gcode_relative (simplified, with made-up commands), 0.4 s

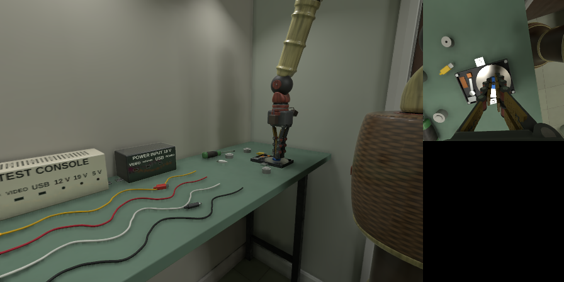R 469 4 860, 1 0 -100, -98 22 -1, 7. Camera 52 771 1083, 72 -67 -19, -68 -73 -2

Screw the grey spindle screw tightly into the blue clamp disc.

G91 G1 X-3.6 Y3.3 Z0.4 A0.2 B0.2 C-48.4 S4.9
